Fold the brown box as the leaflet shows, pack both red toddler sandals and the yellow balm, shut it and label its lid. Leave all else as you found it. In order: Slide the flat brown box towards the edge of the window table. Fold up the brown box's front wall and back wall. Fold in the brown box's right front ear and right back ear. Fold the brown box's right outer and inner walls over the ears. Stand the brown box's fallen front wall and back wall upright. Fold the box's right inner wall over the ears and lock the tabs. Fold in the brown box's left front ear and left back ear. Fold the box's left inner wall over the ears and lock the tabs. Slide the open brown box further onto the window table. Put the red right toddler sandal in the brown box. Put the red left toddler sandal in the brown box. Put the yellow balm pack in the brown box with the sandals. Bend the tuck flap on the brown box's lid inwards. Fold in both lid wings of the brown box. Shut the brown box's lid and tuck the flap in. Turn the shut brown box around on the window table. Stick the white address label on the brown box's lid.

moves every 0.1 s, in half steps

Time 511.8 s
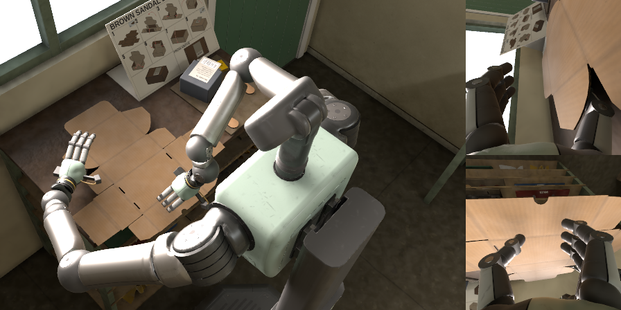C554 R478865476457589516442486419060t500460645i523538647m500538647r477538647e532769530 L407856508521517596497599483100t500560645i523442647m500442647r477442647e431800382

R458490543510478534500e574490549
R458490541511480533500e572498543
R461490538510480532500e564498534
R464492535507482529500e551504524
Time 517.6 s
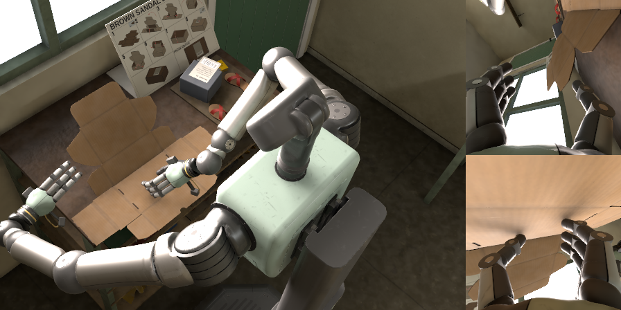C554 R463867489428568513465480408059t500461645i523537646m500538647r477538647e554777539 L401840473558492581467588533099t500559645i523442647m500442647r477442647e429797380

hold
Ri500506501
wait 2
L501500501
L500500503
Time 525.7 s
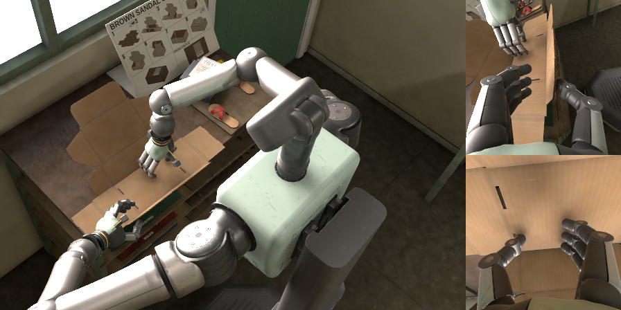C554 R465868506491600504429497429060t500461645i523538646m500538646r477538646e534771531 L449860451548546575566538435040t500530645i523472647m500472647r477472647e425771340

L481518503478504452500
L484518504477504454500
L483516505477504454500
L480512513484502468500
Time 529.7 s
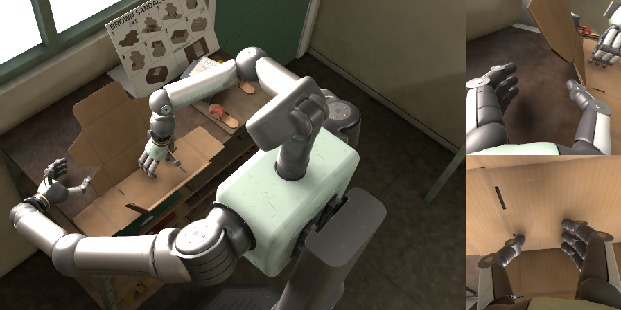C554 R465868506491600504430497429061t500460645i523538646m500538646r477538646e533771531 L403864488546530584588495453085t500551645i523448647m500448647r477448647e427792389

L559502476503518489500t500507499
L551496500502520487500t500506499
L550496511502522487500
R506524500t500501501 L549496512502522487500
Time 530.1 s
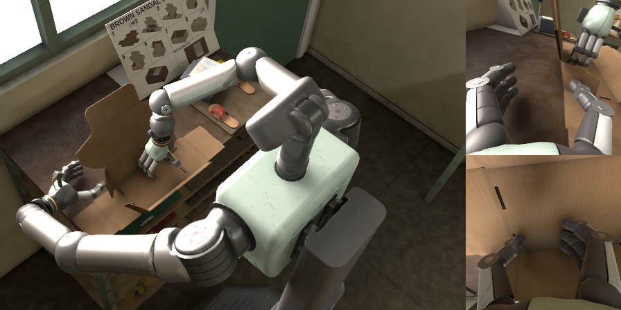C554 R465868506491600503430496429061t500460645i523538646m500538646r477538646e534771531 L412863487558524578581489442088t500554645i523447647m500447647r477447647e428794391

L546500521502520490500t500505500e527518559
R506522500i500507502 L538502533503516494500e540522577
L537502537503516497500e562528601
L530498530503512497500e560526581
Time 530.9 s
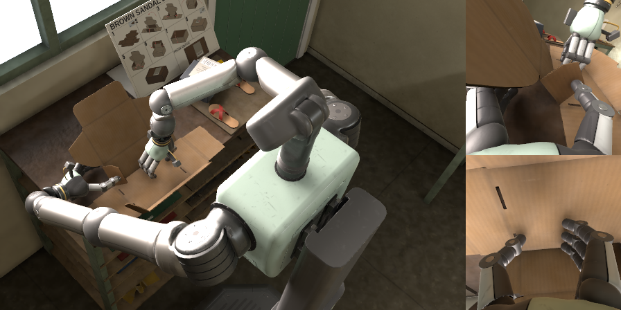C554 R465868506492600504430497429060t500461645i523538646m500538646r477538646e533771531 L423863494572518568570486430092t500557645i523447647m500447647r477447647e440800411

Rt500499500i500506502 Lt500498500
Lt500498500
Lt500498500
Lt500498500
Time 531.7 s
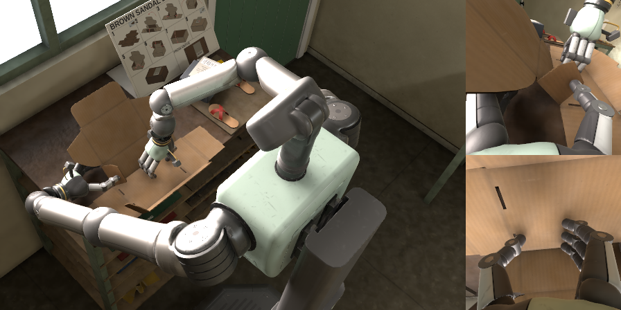C554 R465868506491600503430496429060t500461645i523538647m500538646r477538646e534771531 L423863494571518568570486430089t500555645i523447647m500447647r477447647e440800411

hold
hold
L506500503500494500500t500499500
L507500502501492501500
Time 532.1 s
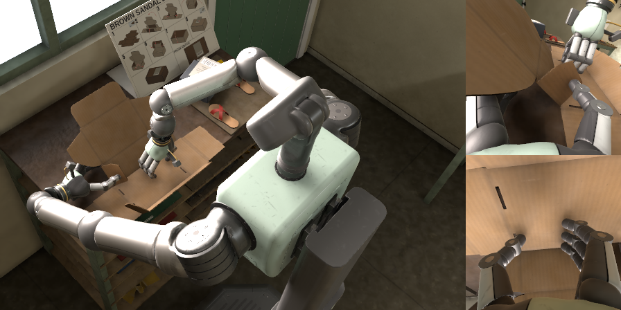C554 R465868506491600504430497429060t500461645i523538647m500538646r477538646e533771531 L423863495570518569572486432088t500554645i523447647m500447647r477447647e438799408

L484496474504496504500e480490472
L461496451504500507500e495494494
L450498440502502509500t500501500e503500503
L456500443502504509500e520514525
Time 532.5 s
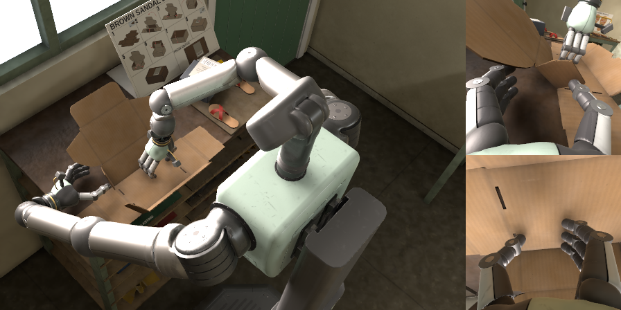C554 R465868506491600504430497429060t500460645i523538647m500538646r477538646e533770531 L415863484569520570572492431088t500553645i523447647m500447647r477447647e435797403

L473498462501504507500e524516529
L498498489500502503500
L504496499
Rt500499500
Ri500506501
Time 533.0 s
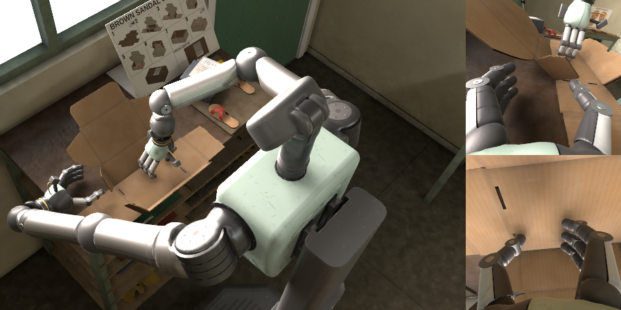C554 R465868506491600504430497429060t500460645i523538647m500538646r477538646e533770531 L412863481569521569571493430089t500554645i523447647m500447647r477447647e438799407

hold
Lt500503500i500498500m500498500r500498500
Lt500515498i500486499m500486499r500486499
Ri500506502 Lt500533491i500473494m500473494r500471493
Lt500541484i500459486m500459486r500457485
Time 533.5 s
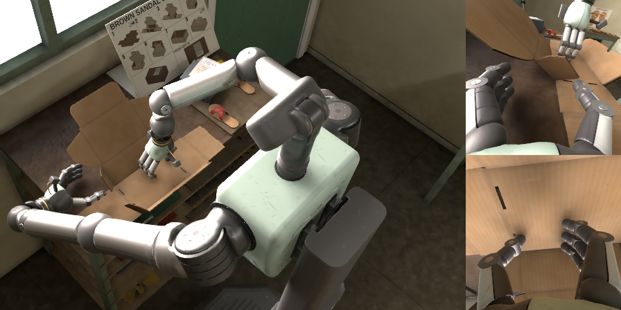C554 R465868506492600504430497429060t500460645i523538646m500538646r477538646e533770531 L412863481569521569571493430112t500565644i523435646m500436646r477435646e438799407

Lt500535483i500463483m500463483r500466485
Lm500475486
Lt500513490i500488492r500490492
Rt500499501 Lt500506495
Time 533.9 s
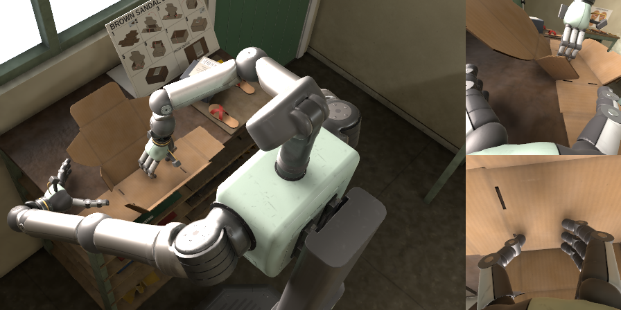C554 R465868506491600504430497429060t500460645i523538646m500538646r477538646e533770531 L412863481569521569571493430126t500598629i523399630m500399630r477402631e438799407

Lt500505495r500496497
L510500499e486492488
L526504493503504503500e466476463
L536506483504506504500
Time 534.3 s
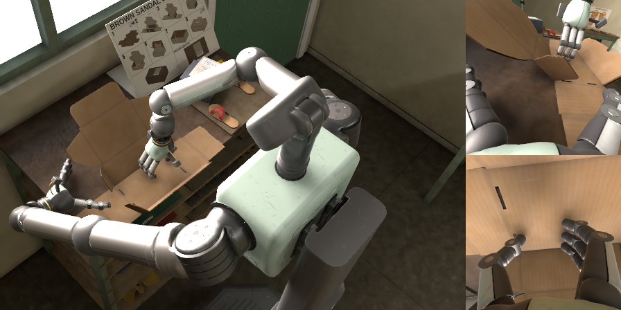C554 R465868506492600504430497429060t500461645i523538646m500538646r477538646e533770531 L415864481570521568570495429126t500602625i523397628m500399630r477399629e434797403

Rt500498501 L543508479505508506500
L549510480505508506500
Ri500507502 L548508499504508504500
L546504526501508501500
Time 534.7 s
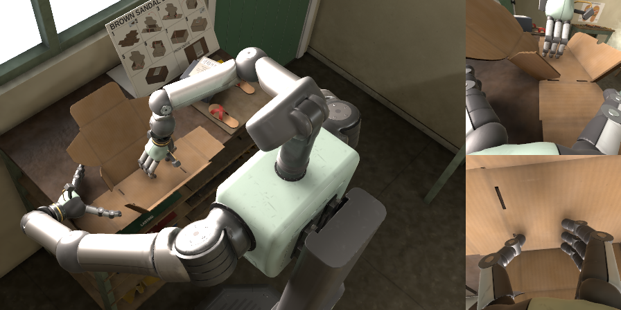C554 R465868506492600504430497429061t500460645i523538646m500538646r477538646e533770531 L424866478573521565567500425126t500603625i523397628m500399630r477399629e429794392

L545500543500508500500
L543498544499508501500
Rt500499501 L542498516499506501500i500501500
L542496481500506500500
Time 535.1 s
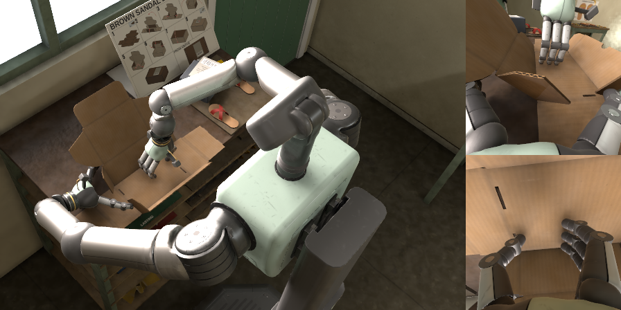C554 R465868506492600504430497429060t500460645i523538647m500538646r477538646e533770531 L434866485577521561562500422126t500603624i523397628m500399630r477399629e430794396

L539498459500506500500
Ri500507502 L539498456500506500500
Rt500499500 L539498456500506500500
L540498458500506500500t500499501i500500499m500501501r500501501
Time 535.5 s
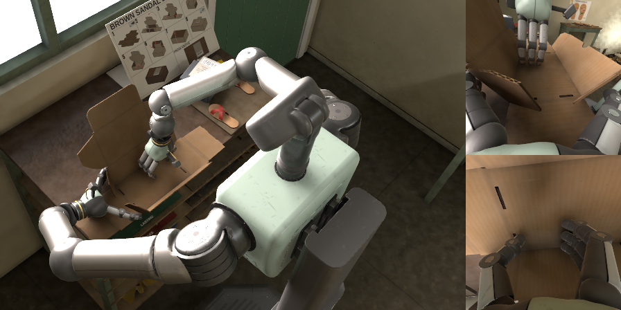C554 R465868506492600504430497429060t500460645i523538647m500538646r477538646e533770531 L442866475579521558559500419126t500603624i523399630m500399630r477399629e426792385

L528496480500490500500t500495504i500501500m500505503r500505503
L508492512500468500500t500492507i500499500m500507504r500507504
L495492521500470500500t500489510i500498499m500509506r500509506
L494496511500486500500t500489509m500510506r500510506
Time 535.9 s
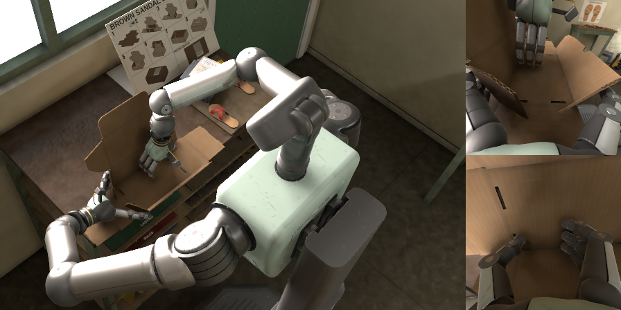C554 R465868506491600504430497429060t500460645i523538647m500538646r477538646e534771531 L445865475570521569570500429126t500598629i523398629m500406633r477405633e427794371

Ri500508502 L498498507t500502498i500500499m500511508r500511508
Lm500498499r500510507
Li500499499m500496497r500510507
Lr500511506
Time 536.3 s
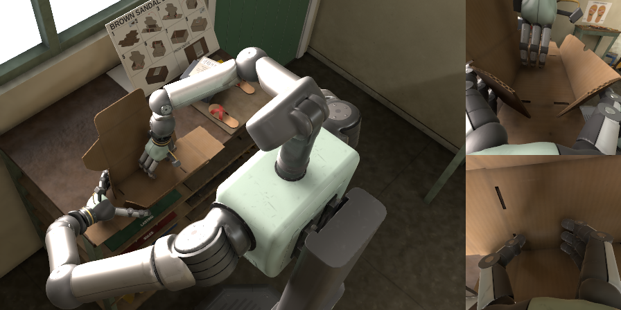C554 R465868506491600504430497429060t500460645i523538647m500538646r477538646e534770531 L444864476568521570572500430126t500598628i523401631m500407635r477416641e427794370

Lt500499502i500501501m500497498r500502501
L503500500500500500500t500493506i500505504m500501501r500505502
Lt500488509i500507505m500504503r500508503
Lt500486509i500508505m500506504r500511504
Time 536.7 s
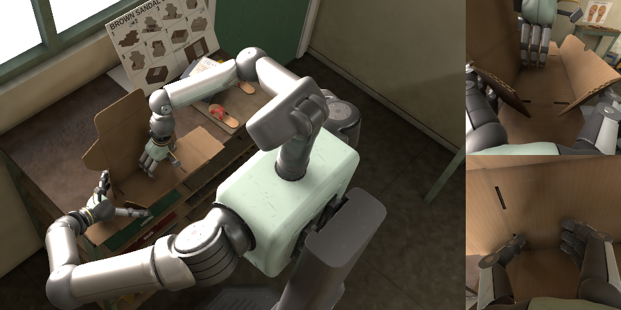C554 R465868506491600504430497429060t500460645i523538647m500538646r477538646e534770531 L444864476568521570572500430126t500596631i523402632m500407635r477417642e427794370

Lt500487508i500508505m500507504r500512505
L504500502t500490506i500507504m500507503r500514506
Li500507503m500506502r500514506
Lt500494504i500507503m500505502r500515506
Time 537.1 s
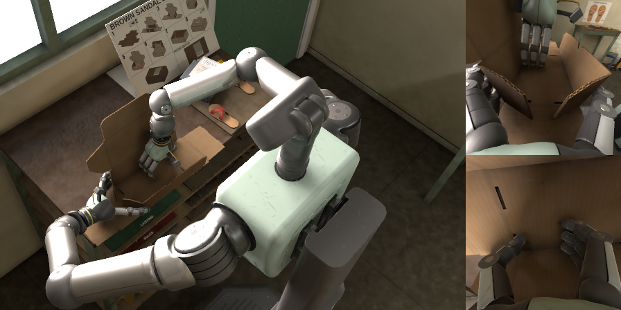C554 R465868506492600504430497429060t500460645i523538647m500538646r477538646e534770531 L444864476568521570572500430126t500587637i523411637m500415639r477422644e427794370

Lm500503502r500515506
Lm500502502
Li500502502m500503502r500515506
Lt500495503i500504502m500504502r500516506
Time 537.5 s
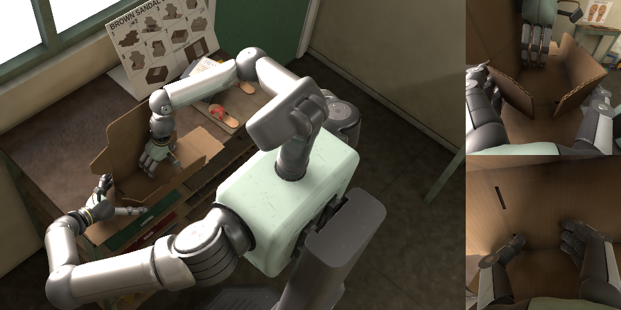C554 R465868506492600504430497429060t500460645i523538647m500538646r477538646e534770531 L444864476568521570572501430126t500585638i523416639m500418641r477425645e427794370

Ri500509501 L507504502i500504502m500504502r500516506
L507508502t500494503r500516506
L510510502i500502502r500516505
Lm500502501
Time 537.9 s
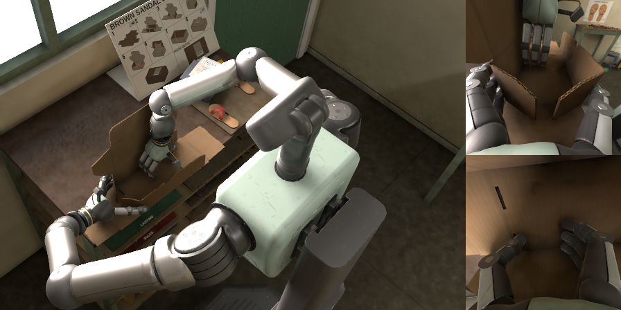C554 R465868506492600504430497429060t500460645i523538646m500538646r477538646e533770531 L444865476568521571572501431126t500583639i523419641m500422643r477426647e427795370

Lr500517505
L508506500i500502501
Ri500508502 Lt500493504i500504502m500504502r500520504
Li500504502
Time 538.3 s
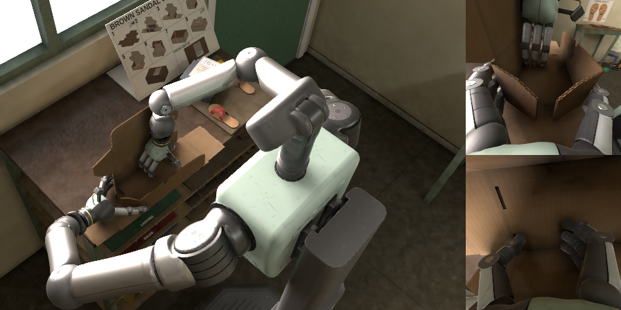C554 R465868506492600504430497429060t500460645i523538646m500538646r477538646e533770531 L443865476568521571572502431126t500582640i523421643m500423643r477428647e427795370

L501500501500500500500t500494504r500515504
L506500500499500499500t500497501i500499500m500499500r500506502
L511504498496500496500t500499500i500497499m500497499r500498501
L511504498496502496500t500500499i500496498m500496498r500498500
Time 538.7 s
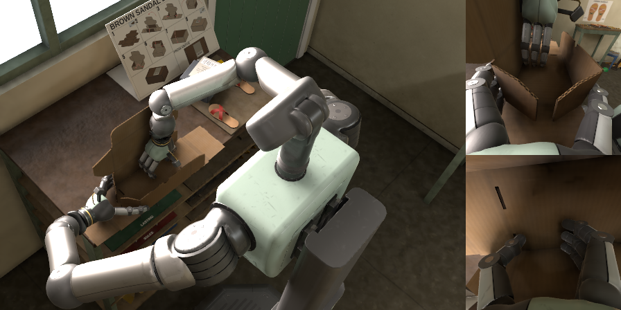C554 R465868506492600504430497429060t500460645i523538646m500538646r477538646e533770531 L444865476568521570572501430126t500582640i523422644m500425644r477426646e427795371

L510502499t500502499i500497498m500497499
Lt500502498i500498498m500498499r500503501
L506500500t500503498i500497498m500497500r500503501
Ri500508503 Lt500504498i500497499m500495498
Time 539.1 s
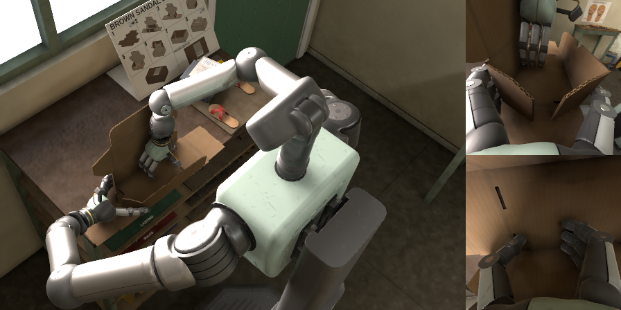C554 R465868506492600504430497429060t500460645i523538646m500538646r477538646e533770531 L445865475569521570571500430126t500585638i523419641m500420643r477421644e427795371

Rt500498501 Lt500506497i500501502m500497499r500503502
Lt500505497i500506504r500503501
Lt500501500i500499499m500503501
Ri500509502 Lt500492505i500501500m500506503r500507503
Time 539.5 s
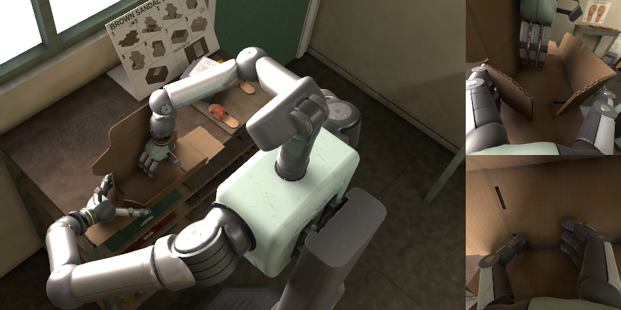C554 R465868506491600503430496429060t500460645i523538647m500538646r477538646e534770531 L445865475569521570571500430126t500591635i523418642m500417642r477420644e427795370

Lt500485508i500502500m500509504r500509504
Lt500483508i500505502m500509504r500511504
Lt500486507i500507504m500509504r500512505
Lt500491504m500508503r500513505
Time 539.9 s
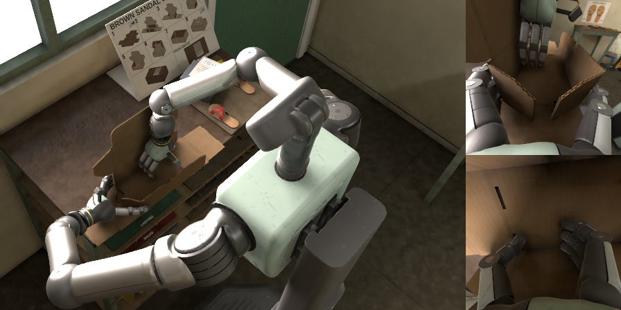C554 R465868506491600503430496429060t500460645i523538647m500538646r477538646e534770531 L444865475569521570571500430126t500580641i523421643m500423644r477423645e427794371

Rt500499500i500509501 Li500504502m500508503r500513505
Lt500494503i500505502m500509504r500515505
Ri500510501 Lt500493504i500507503m500510504r500516505
L507504499i500505503
L508508500i500504502m500508504r500514505
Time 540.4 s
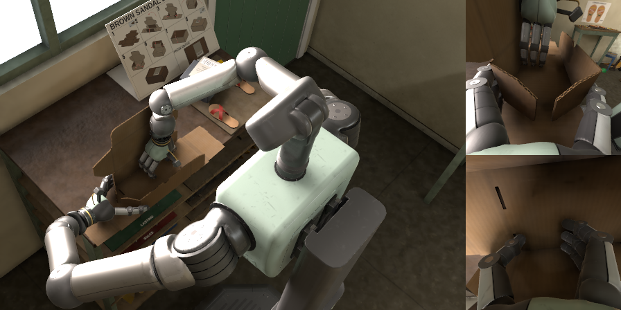C554 R465868506492600504430497429060t500460645i523538646m500538646r477538646e534770531 L444865475569521570571500430126t500580642i523424645m500426646r477425646e427794371

L508510500t500491504m500507503
L508512500
Li500503501
hold
hold
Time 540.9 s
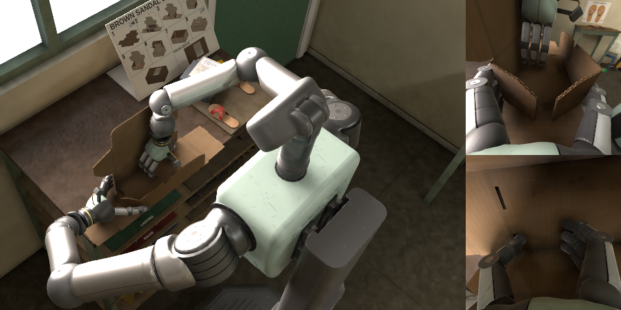C554 R465868506491600504430497429060t500460645i523538646m500538646r477538646e534771531 L444865476569521570571500430126t500581641i523425645m500426646r477426646e427795371

R517504504487504509500t500502500i500500501m500497500r500497500
R529486506471508518500t500506500i500494500m500494500r500494500
R536472507464508522500t500505500i500489499m500495500r500495500
R538460512462508524500t500505500i500489499m500495500r500495500 L510508499497500500500
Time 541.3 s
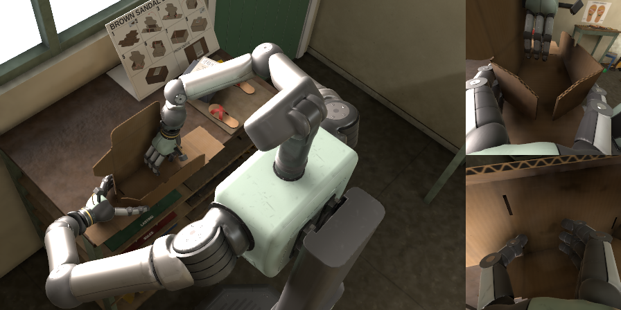C554 R469865507482597487428478434052t500464645i523535647m500534647r477534647e549772539 L444865476569521570571500430126t500582641i523425645m500426646r477426646e427795371

R551462526466504528500t500505500i500495500m500495500r500495500 Lt500490504m500505502
R566470546472500531500t500505500i500495500m500495500r500495500
R574474554473500530500i500498500m500498500r500498500
R574474554475500529500t500513497i500493499m500494499r500494499
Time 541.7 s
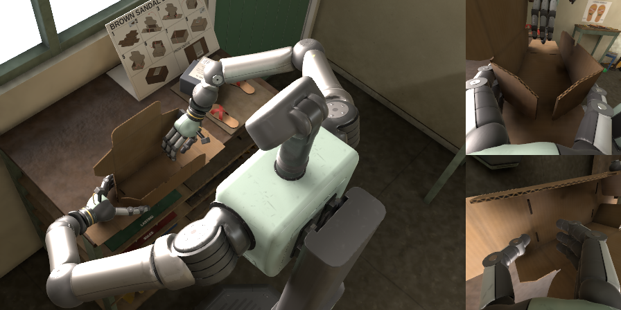C554 R480858514464588468434452442044t500468645i523529647m500530647r477530647e580773546 L444865476569521570571500430126t500581641i523425645m500426646r477426646e427795371

R571474554475500529500t500502500i500499500m500499500r500499500
R567478550473502527500t500506499i500496499m500496499r500496499e598488489
R552492534468514510500t500496501i500502500m500501500r500501500e557494491
R535506512461524490500 Lt500491504i500504502
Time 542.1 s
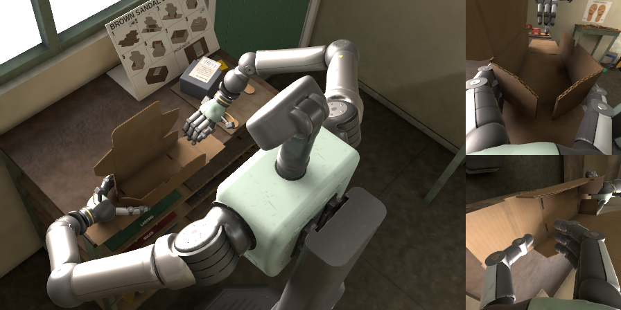C554 R495853525447570452442429460035t500474644i523526646m500526646r477526646e601770544 L444865476569521570571500430126t500581641i523425645m500426646r477426646e427795371

R524512500457528480500
R524512500457530480500
R525512501459530478500
R527512500459530478500 L504508496
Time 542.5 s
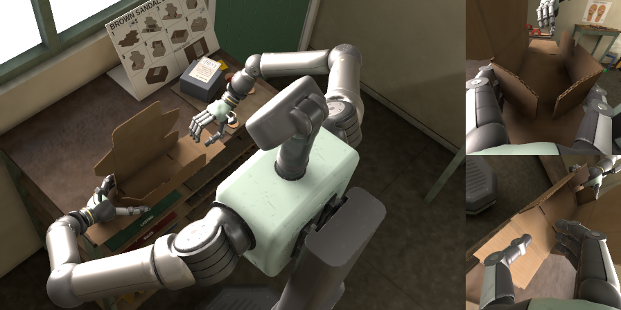C554 R500855525446563443428431493039t500471645i523528646m500528646r477528646e604774542 L444865476569521570571500430126t500582641i523426646m500426646r477427647e427795371

R525512501457530480500
R524512500458530481500 Lm500504501
R524512500460530480500
R526512498460528480500
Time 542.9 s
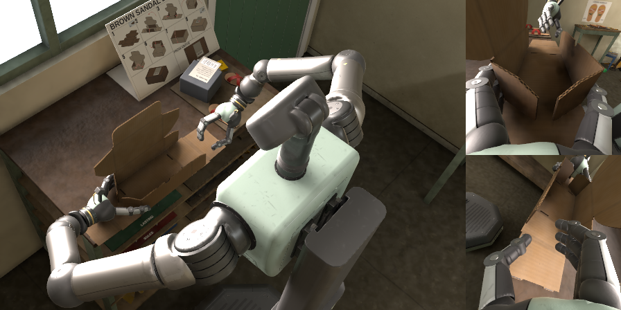C554 R506858526441551437420451535039t500471645i523528646m500528646r477528646e608777540 L445865476569521570571500430126t500582641i523426646m500427646r477427647e427795371

R519512488467526476500
R511514479474522472500
R507514475476522471500
R505514473479522471500
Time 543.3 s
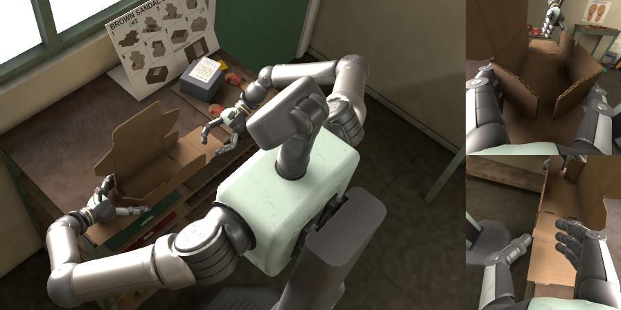C554 R509861522440549437422478558039t500471645i523528646m500528646r477528646e611780538 L445865476569521570571500430126t500582641i523426646m500427646r477427647e427795371

R507512475479520471500e503502497
R500512470477518475500e496508498
R471510453475512496500e485528495
R443506441475504514500e466552490
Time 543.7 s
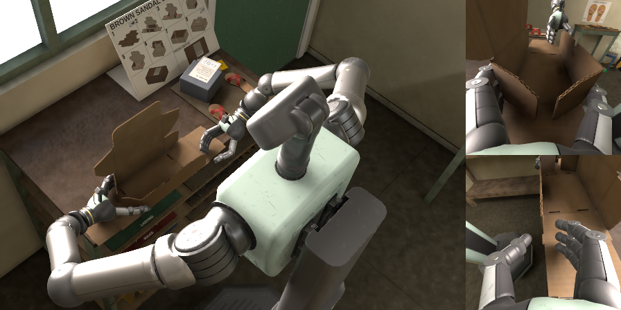C554 R507864515439547436428501569039t500471645i523528646m500528646r477528646e610783537 L445865476569521570571500430126t500582641i523426646m500427646r477427647e427795371

R436502480485500513500e451546496 Lt500491504m500502501r500513504
R439500523495500507500e442526504
R448500526
R456500511
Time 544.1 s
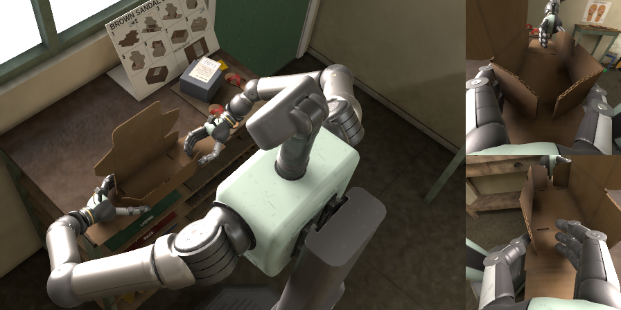C554 R494864515436538433428501569041t500470645i523528646m500528646r477528646e599790537 L445865476569521570571500430126t500582641i523426646m500426646r477427647e427795371

R459498500
R462498497
R476498497
Rt500502500
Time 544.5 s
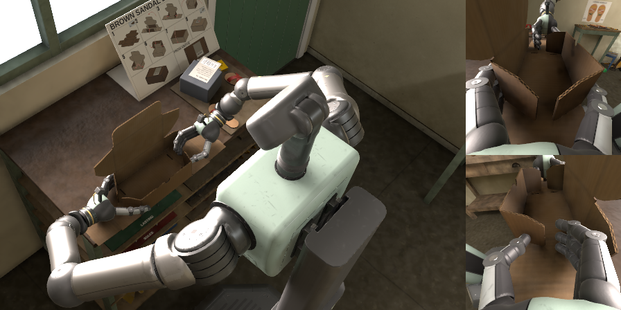C554 R486864515436538433428501569042t500468645i523528646m500528646r477528646e593792537 L444865476569521570571500430126t500582641i523426646m500426646r477427647e427795371

R499498499
Rt500503500
R496500496t500504500
R481500482
R465500467t500505500 Lt500492504i500505502r500514504
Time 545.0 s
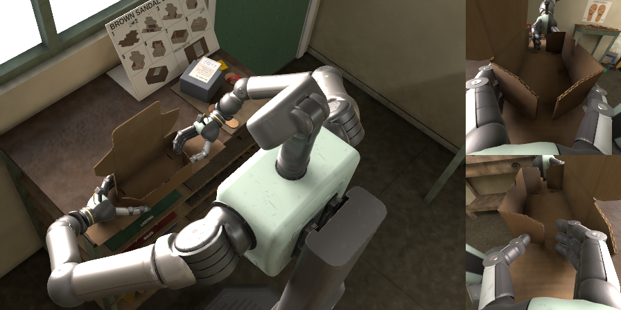C554 R485864515436538433428501569042t500468645i523528646m500528646r477528646e592792537 L444865476568521570571500430126t500582641i523425646m500426646r477427647e427795371

R454500455
R462498464
R509498513504502496500t500502500
R556496568509502492500
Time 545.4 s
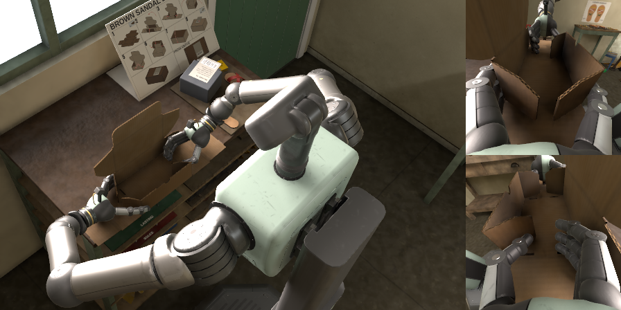C554 R480864511437540434428501569037t500473645i523528646m500528646r477528646e590793537 L444865476569521570571500430126t500583640i523427646m500427646r477428647e427795371

R579496593510500491500t500499500e527452521
R572496594509500492500t500498500e518454519
R527496581506508492500t500497500
R482498560505514493500
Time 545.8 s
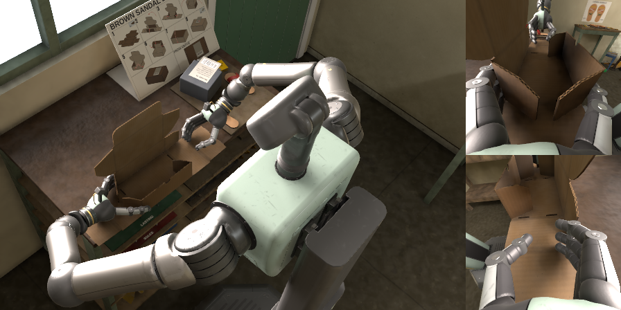C554 R492864531438548438430501571038t500472645i523528646m500528646r477528646e594785540 L445865476569521570571500430126t500583640i523427646m500427646r477428647e427795371

R458498552506518495500
R456498543503518497500 Li500503501m500501500r500512504
R448500499492510510500
R447504454483502523500
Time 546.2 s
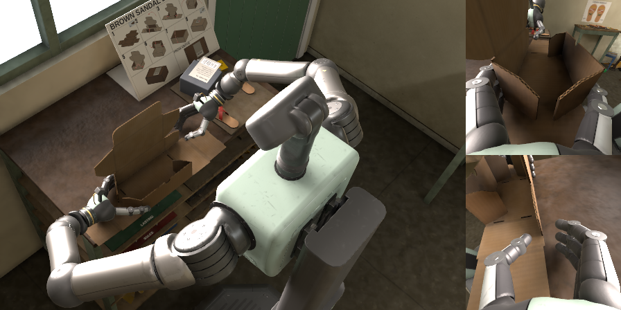C554 R484864539432549446438501578040t500471645i523528646m500528646r477528646e588788540 L445865476569521570571500430126t500583640i523427646m500427646r477428647e427795371

R477502448486498518500 Lt500481508i500512504m500509501r500522502
R516500464497494506500
R534498472501492501500
R537500466500490500500
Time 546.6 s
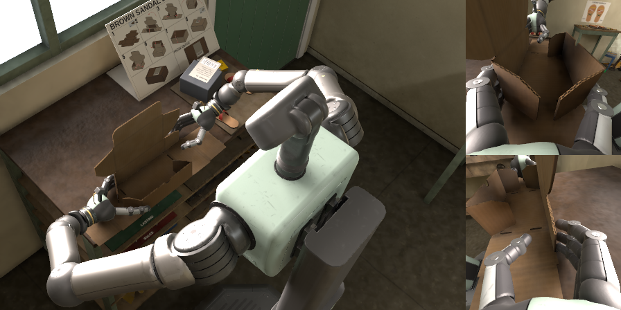C554 R482864529430539440435500576040t500471645i523528646m500528646r477528646e590792538 L445866476569521569571500429126t500583640i523429647m500430645r477430645e427795371

R524498449499486501500
R509498432499484501500
R483498428500490497500e486504499
R462498435503496497500i500497500e479508498
